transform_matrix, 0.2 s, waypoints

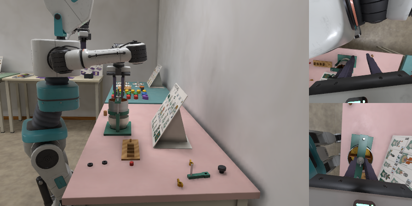R 359 -41 202, 0 0 -100, 93 -36 0, 28. L 207 160 387, 0 1 -100, 10 99 1, 46. Base. Camera -62 -1310 474, 45 87 -23, 89 -45 4
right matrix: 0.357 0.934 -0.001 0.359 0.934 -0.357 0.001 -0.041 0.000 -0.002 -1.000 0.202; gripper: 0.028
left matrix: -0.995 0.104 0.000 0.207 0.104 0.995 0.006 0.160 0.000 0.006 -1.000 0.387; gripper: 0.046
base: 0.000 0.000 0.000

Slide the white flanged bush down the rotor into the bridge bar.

right matrix: 0.359 0.933 0.002 0.360 0.933 -0.359 0.004 -0.042 0.004 0.000 -1.000 0.202; gripper: 0.018
left matrix: -0.995 0.102 0.005 0.207 0.102 0.995 0.000 0.160 -0.005 0.001 -1.000 0.386
base: 0.000 0.000 0.001
